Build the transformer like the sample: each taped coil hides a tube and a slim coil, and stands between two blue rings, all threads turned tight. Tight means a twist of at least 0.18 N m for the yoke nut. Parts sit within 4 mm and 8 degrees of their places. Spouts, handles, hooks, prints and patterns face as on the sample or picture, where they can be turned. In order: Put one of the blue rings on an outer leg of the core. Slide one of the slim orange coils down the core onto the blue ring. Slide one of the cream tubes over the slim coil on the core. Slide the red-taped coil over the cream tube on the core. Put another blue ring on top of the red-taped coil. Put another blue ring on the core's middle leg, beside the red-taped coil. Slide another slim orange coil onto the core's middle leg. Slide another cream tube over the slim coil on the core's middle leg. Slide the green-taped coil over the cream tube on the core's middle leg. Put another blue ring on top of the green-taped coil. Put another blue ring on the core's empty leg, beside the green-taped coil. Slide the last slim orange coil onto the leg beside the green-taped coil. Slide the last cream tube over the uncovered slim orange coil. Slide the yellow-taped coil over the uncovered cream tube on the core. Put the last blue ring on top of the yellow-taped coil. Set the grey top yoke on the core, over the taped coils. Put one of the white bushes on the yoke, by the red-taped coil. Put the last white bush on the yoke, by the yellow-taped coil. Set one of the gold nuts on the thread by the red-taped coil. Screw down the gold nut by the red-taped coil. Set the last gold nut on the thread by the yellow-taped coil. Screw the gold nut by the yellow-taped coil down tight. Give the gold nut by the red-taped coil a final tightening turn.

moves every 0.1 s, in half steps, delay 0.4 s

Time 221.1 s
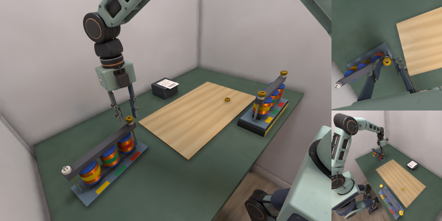C535 R457579360500600500571500570041e531474330

R500500500500398500500
R500500500500398500500
R500500500500398500500
R500500500500398500500
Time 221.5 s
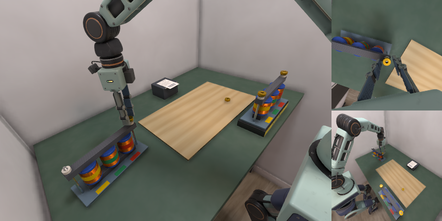C535 R457579360500600500501500600041e534475335

R502502500500398500500
R500500500500396500500
R500500500500396500500e512518531
R500500500500396500500
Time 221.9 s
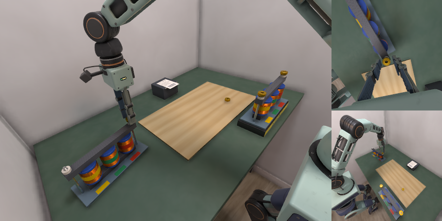C535 R457579360500600500430500571041e536477341

R500500500500398500500
R500500500500398500500
R500500500498404500500
R500500500498440500500
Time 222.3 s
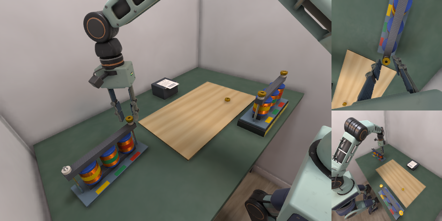C535 R457579360500600500400500500041e538480347

R500500500
hold
R500502500500500500476
hold
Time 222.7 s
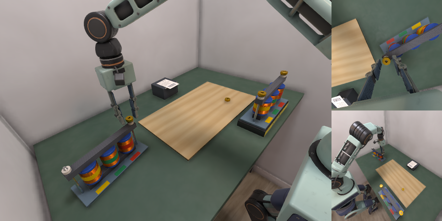C535 R457579360500600500428500431041e540483352

hold
hold
hold
hold
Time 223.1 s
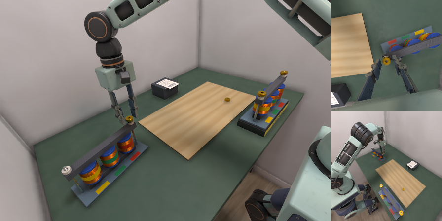C535 R457579360500600500434500425040e540484353

R500498498500508502500
R500498498500544500500
R498500498500582500500
R498498498500600500500
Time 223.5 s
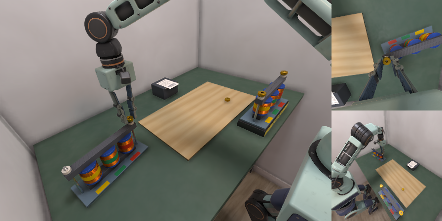C535 R457580360501600500434500425027e540484353

R498498498500604500500
R498498498500604500500
R498498498500604500500
R498498498500604500500
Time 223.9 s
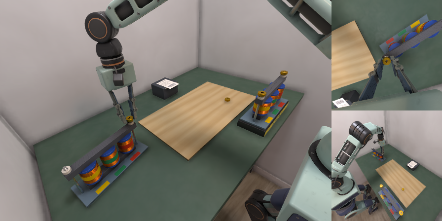C535 R457580360500600500414500449027e540482350

R498498498500604500500
R496498499500602498500e489494479
R496498499500602498500
R496498500500602500500
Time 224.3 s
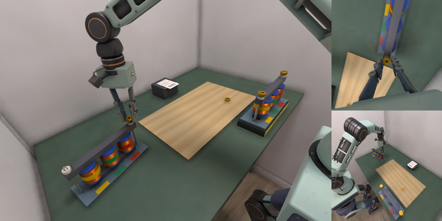C535 R458580360500600500403500526027e538478345

R496498500500604500500
R496498500500604500500
R496498500500602502500
R496498500502604502500
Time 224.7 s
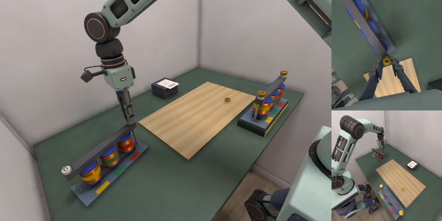C535 R458580360501600500450500586027e535477339

R496498500502604500500
R496498502500602500500
R496498502502604500500
R496498502502604500500
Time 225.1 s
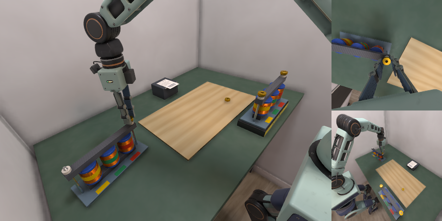C535 R458580360500600500525500597027e533475334

R496498502502604500500
R496498502502602500500
R498498502502604500500
R498498502502604500500
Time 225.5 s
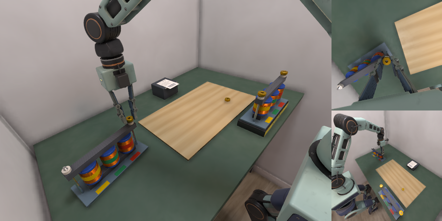C535 R458580360500600499586500550027e530474329

R498498502502602500500
R498498502502604500500e490502483
R498498502502602500500
R498498502500604500500
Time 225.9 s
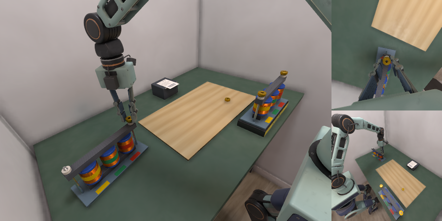C535 R457580360500600499597500474027e528474323

R498498502500596500513
R498498502500560500500
hold
R502502500
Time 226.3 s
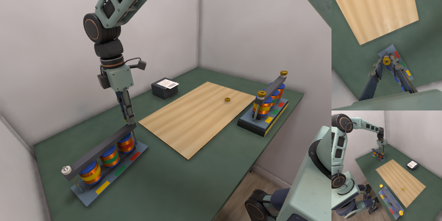C535 R457580360500600500550500413027e526474319

R502502500502500500500
hold
R500500500500500500500
hold
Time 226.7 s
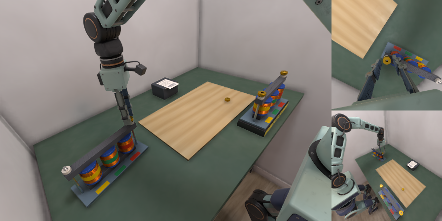C535 R457580360500600500506500400040e524475316

hold
hold
R500500500500492500500
R500500500500456500500
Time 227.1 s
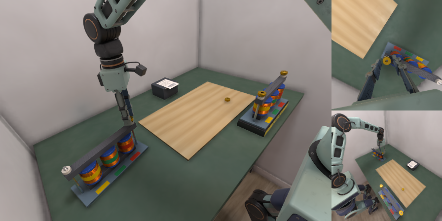C535 R457580360500600500506500400040e524475316

R500500500500418500500
R500500500500400500500
R500498500500398500500
R500498500500396500500
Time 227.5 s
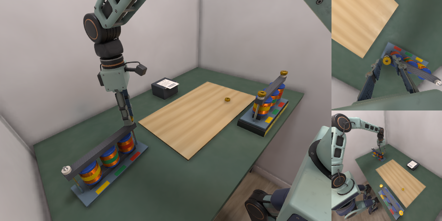C535 R457580360500600500513500401040e524475316

R500500500500398500500
R500502500500398500500
R500500500500398500500
R500500500500396500500
